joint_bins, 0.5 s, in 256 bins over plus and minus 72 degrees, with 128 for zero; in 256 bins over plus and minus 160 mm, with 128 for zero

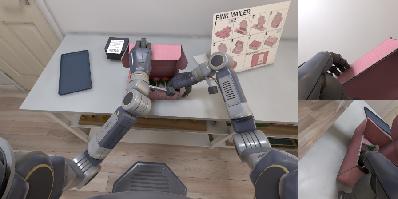R joints 33 41 -47 82 67 -94 -63, 478 -114 17, 1 3 -100, 4 100 3, 43, tips 15 18 124, 22 76 126, 4 76 126, -13 76 122, -27 78 110. L joints 7 14 -48 113 -53 -53 50, 535 36 191, 82 0 -57, -57 0 -82, 69, tips 15 -7 124, 21 -89 125, 4 -92 125, -13 -86 122, -26 -86 110. Torso joints 476. Base. Camera 97 3 564, 54 3 -84, 5 -100 0

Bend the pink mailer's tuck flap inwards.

129 139 139 145 138 114 151 175 128 124 128 126 127 128 128 133 127 128 133 128 128 133 127 148 131 128 154 184 116 83 145 128 128 128 128 128 128 128 129 128 128 125 128 128 128 128 129 128 128 128
